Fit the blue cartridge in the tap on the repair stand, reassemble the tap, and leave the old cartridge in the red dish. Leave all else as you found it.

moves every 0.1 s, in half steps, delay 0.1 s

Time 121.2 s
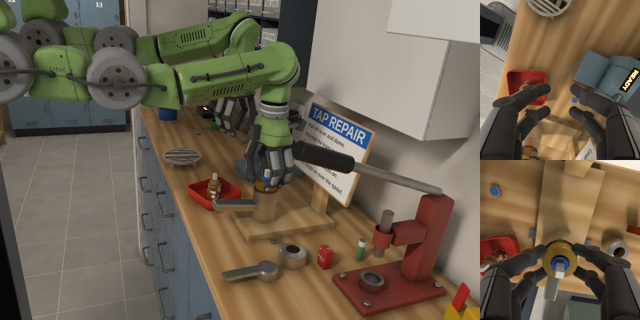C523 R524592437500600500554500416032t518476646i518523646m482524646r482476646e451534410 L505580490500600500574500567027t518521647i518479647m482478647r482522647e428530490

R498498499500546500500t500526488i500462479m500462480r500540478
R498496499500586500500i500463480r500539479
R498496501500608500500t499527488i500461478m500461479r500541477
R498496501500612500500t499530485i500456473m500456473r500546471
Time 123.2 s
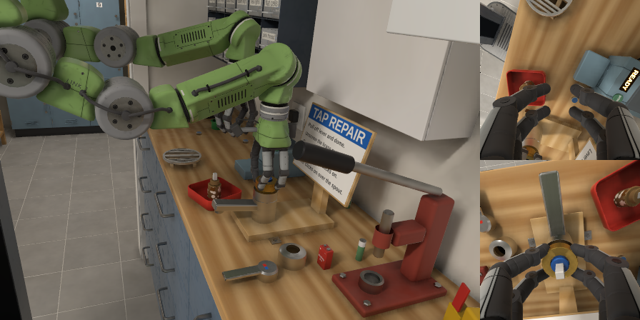C523 R524592437500600500485500599025t520480644i518521645m482521645r482479645e453547411 L505580490500600500574500567027t518521647i518479647m482478647r482522647e428530490

R498496499500538500500t498531483i501453468m501453468r501548467
R498496499499534502500t498526488i501459476m501459476r501542475
R498496499499534502500t498525489i502460478m502461478r502541476
R498496499500534500500t498529485i501456472m501456473r501545471
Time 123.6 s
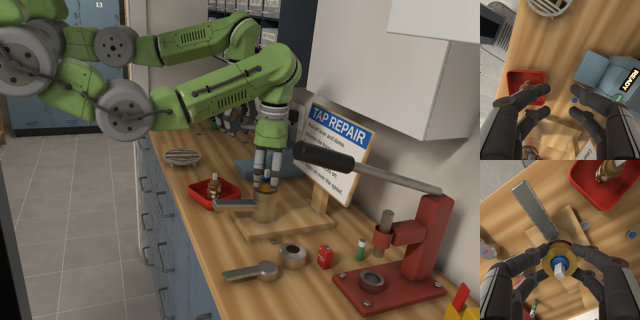C523 R524592437500600500522500598026t520479644i518521645m482521645r482479645e453548411 L505580490500600500574500567027t518521647i518479647m482478647r482522647e428530490

R498496499500534500500t498532482i501452467m501452468r501549466
R498496499500534500500t498534480i501451464m501451465r501551463
R498496499500534500500t498534481i501451465m501451466r501550464
R498496499500534500500i502451465m502451466r502550464
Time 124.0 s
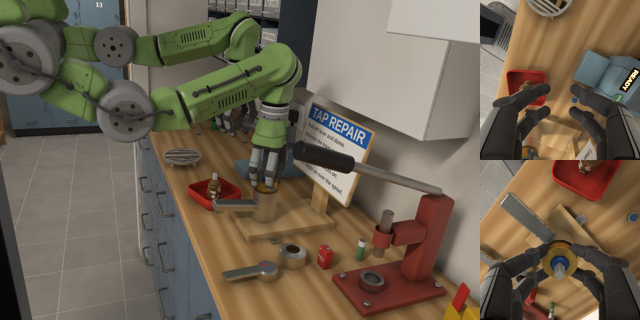C523 R524592437500600500544500590026t519479644i518521645m482521645r482479645e453549411 L505580490500600500574500567027t518521647i518479647m482478647r482522647e428530490

R498496499500526500500i502451465m502451466r502550464
R498496499500518500500i502451465m502451466r502550464
R498496499500514500500i502451465m502451466r502550464
R498496499500514500500i502451465m502451466r502550464
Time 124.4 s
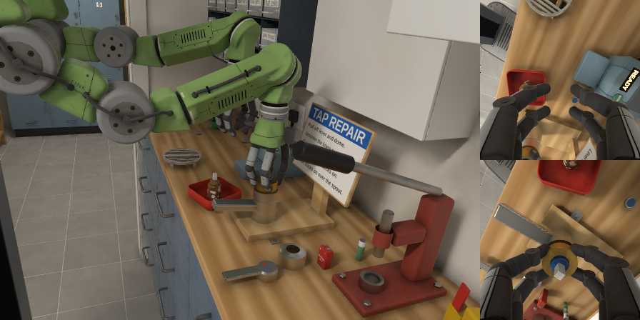C523 R524592437500600500556500583026t519479644i518521645m482521645r482479645e453549411 L505580490500600500574500567027t518521647i518479647m482478647r482522647e428530490

R498496499500516500500i502451465m502451466r502550464
R498498499500498500500t498533481i502451465m502451466r502550464
Ri502451465m502451466r502550464
Ri502451465m502452466r502550464
